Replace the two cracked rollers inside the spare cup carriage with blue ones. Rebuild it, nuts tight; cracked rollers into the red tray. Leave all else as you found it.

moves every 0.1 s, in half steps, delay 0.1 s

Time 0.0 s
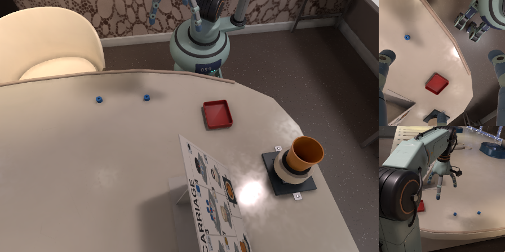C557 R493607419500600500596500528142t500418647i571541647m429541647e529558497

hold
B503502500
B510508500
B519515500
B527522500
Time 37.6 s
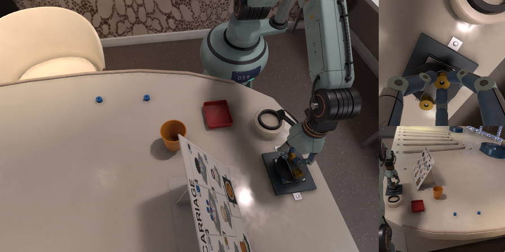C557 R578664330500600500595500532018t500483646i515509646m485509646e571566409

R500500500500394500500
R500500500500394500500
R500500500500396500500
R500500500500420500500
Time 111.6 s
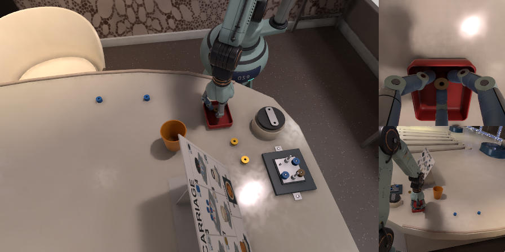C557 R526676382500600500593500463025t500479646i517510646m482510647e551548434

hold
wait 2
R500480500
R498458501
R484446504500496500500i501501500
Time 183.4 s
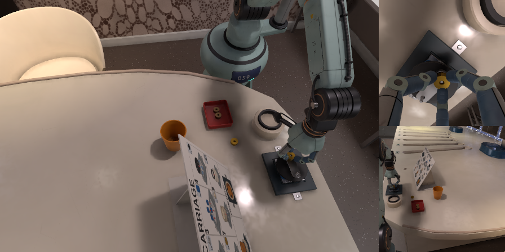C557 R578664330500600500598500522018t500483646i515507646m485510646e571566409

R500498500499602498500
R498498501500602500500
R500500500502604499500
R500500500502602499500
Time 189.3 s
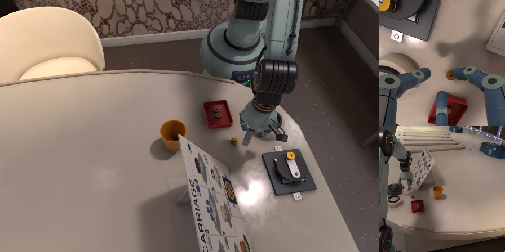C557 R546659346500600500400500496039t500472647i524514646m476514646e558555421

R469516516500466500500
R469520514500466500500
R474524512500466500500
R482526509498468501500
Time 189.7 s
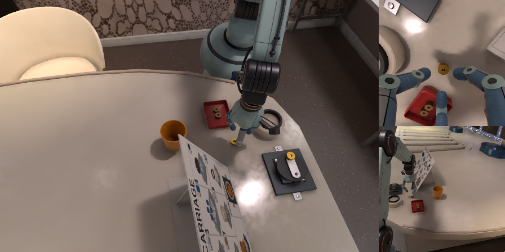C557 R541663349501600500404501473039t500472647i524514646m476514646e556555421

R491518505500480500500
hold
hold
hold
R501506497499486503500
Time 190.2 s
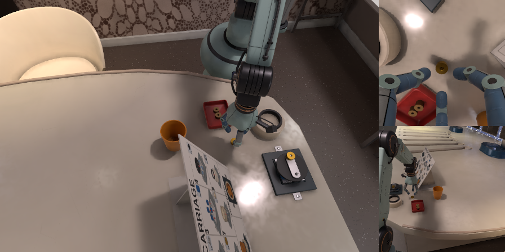C557 R539666350501600500408501462039t500472647i524514646m476514646e555556420

R501514497499470503500
R502518499500464500500
R502518499500464500500
R502516499500466500500
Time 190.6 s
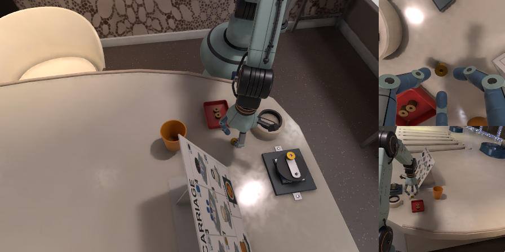C557 R539669349500600500418500442039t500472647i524514646m476514646e555557419

R500516500500466500500
R500518500500470500500
R500522500500476500500
R500524500
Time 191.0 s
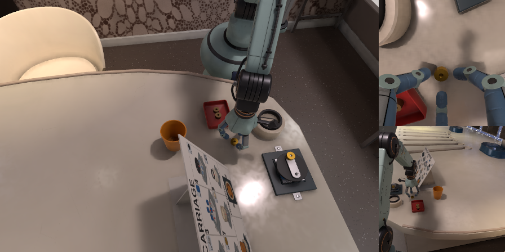C557 R539672349500600500433500426039t500472647i524514646m476514646e555558418

R500524500500496500500
R500514500
hold
hold
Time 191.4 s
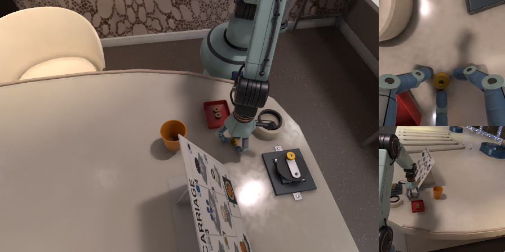C557 R539677349500600500437500422039t500472647i524514646m476514646e555560415

Rt500505500i496498500m504498500
hold
Rt500505500i496498500m504498500
Rt500505500i496497500m504498500
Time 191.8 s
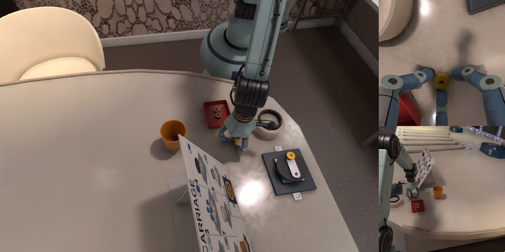C557 R539677349500600500437500422031t500477647i521512646m479512646e555560415

Rt500505500i496497500m504498500
Rt500505500i496497500m504498500
Rt500505500i496498500m504498500
Rt500501500i495498500m504498500
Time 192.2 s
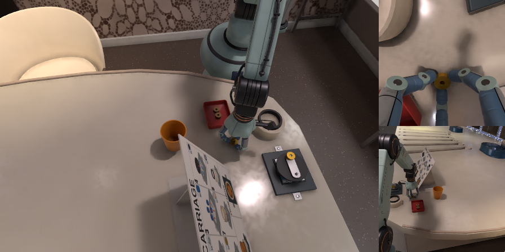C557 R539677349500600500437500422022t500482647i517510647m483510647e555560415

Rt500503498i496498498m503498498
Rt500507496i491495495m508495495
Rt500511495i487492492m513493493
Rt500511495m513492493
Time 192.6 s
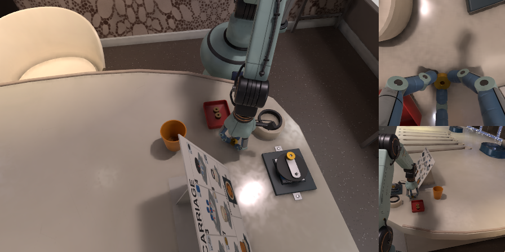C557 R539677349500600500437500422020t500483646i516509646m484509646e555560415

hold
hold
R502480499500492500500
R503460497500484500500
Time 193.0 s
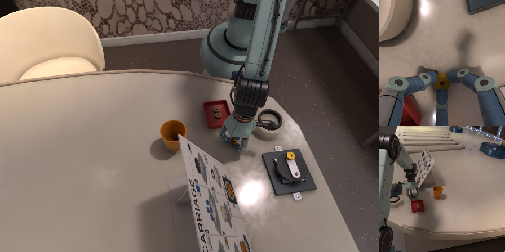C557 R539675349500600500439500421019t500483646i516509646m484509646e555559416

R508452493500474500500
R514454491500468500500
R520460484500464500500
R527466480500464500500
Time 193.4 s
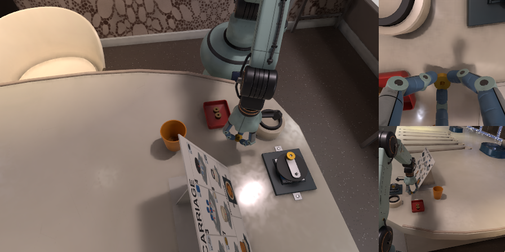C557 R542665347500600499459499409019t500483646i516509646m484509646e556556419

R531470476500464500500
R533474475500464500500
R535480472502464499500
R536484472500464500500
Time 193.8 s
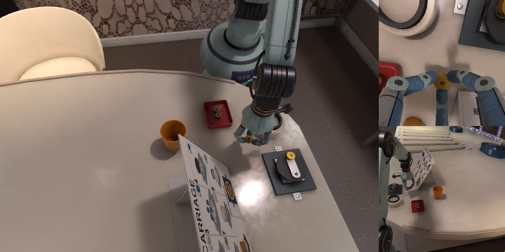C557 R549660341500600500486500401019t500483646i516509646m484509646e559557418

R536486472500464500500
R538486471500464500500
R538490469500464500500
R539492468500464500500
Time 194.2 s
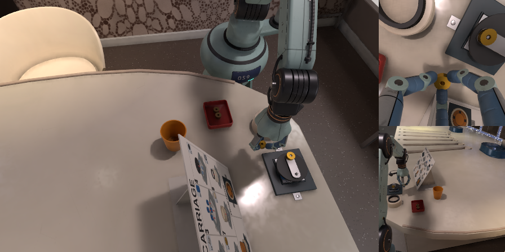C557 R558657334500600500513500401019t500483646i516509646m484509646e562560414

R540496470499464498500
R540496470497464499500
R538498471500464500500
R538498469500464500500
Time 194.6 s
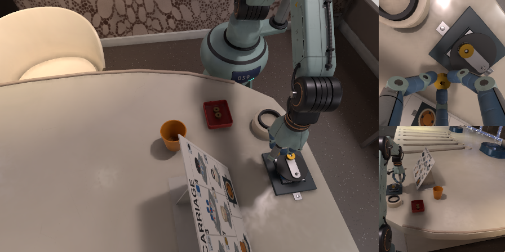C557 R566656328500600500541500409019t500483646i516509646m484509646e566565410

R538502469500464500500
R540504470498464501500
R538506471500464500500
R538508471499464498500
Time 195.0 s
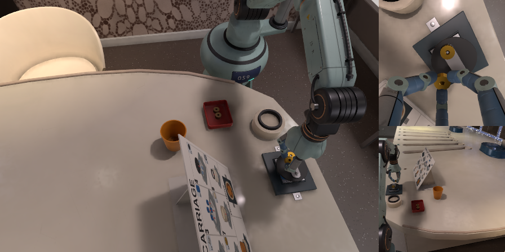C557 R575656321500600500564500423019t500483646i516509646m484509646e569571404

R533516473499466498500
R528520479498468501500
R517514487498480501500
hold
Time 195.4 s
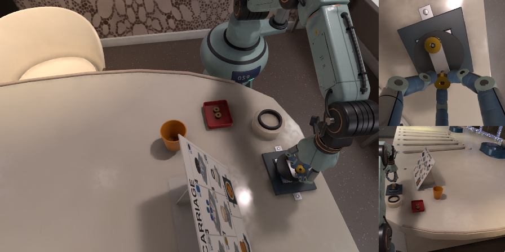C557 R581660316500600500579500439019t500483646i516509646m484509646e572576400

R498500501
hold
hold
hold
R498508501
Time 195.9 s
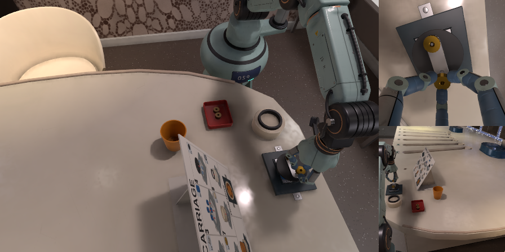C557 R580660316500600499579500439019t500483646i516509646m484509646e572576400

R497516499
R499518498
R500514500
R500512500
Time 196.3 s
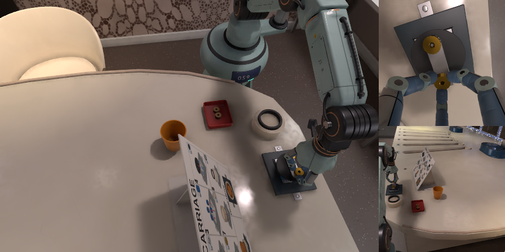C557 R580663316500600499579500439019t500483646i516508646m484509646e572577400

R500512500
hold
Ri487493493m511492494
hold
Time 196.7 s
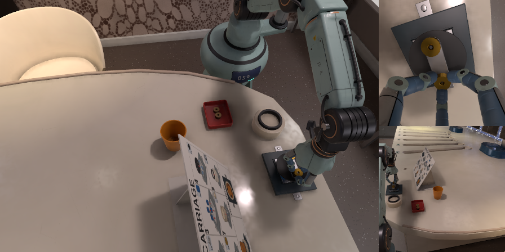C557 R580664316500600499579500439019t500484646i516508646m484509646e572577400

hold
R499504498502544499500t500513494i483491491m515489492
R499504498502590499500t500514493i482491490m516489491
R500504500500604500500
R500504500500606500500i481491490
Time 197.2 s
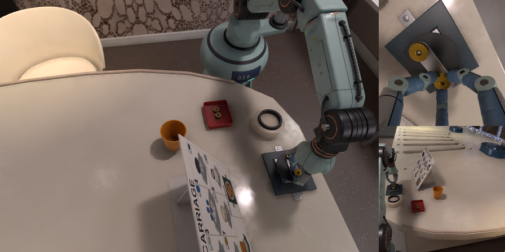C557 R580664316500600500547500412018t500484646i516508646m485509645e572578399

R497502499500606500500
R497502499500608500500
R497504499500606500500
R497504499499606498500
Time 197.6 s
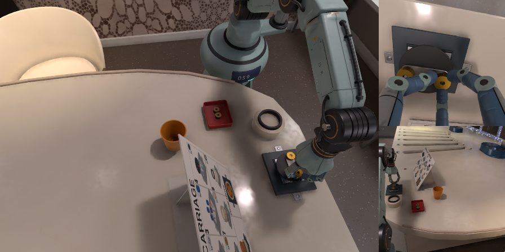C557 R580664316500600500469500405018t500484646i516508646m485509645e572578399

R497502499499608498500
R497502499500606500500
R497504499502606499500
R498504501502606499500
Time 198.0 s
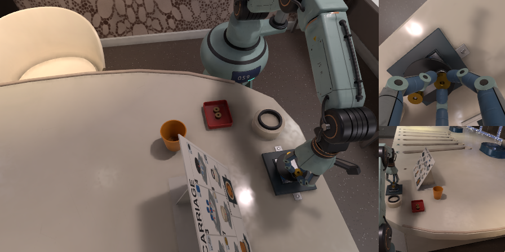C557 R580664316500600500406500466018t500483646i516508646m485509645e572578399

R498502501500606500500i481492490m514488491
R498502501500606500500
R498504501500606500500
R496504501500608500500
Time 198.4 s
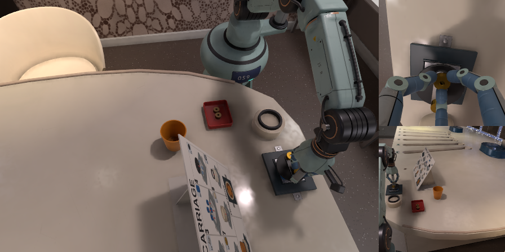C557 R580664316500600499410501543018t500483646i515508646m484508645e572578399

R498502501502608499500
R498502501502600499500
R498504501500560500500
hold
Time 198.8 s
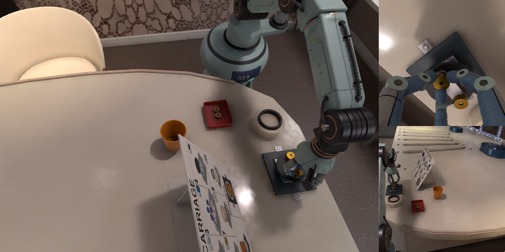C557 R580664316500600500453501588018t500483646i515508646m484508646e572578399

R498502501500504500500i483491491m516491491
hold
Rt500511495i487493494m513493494
Rt500504498i496498498m504497498
Rt500499500i501501500m499500500
Rt500497500i503502500m497501500
Rt500496500i503502500m497502500
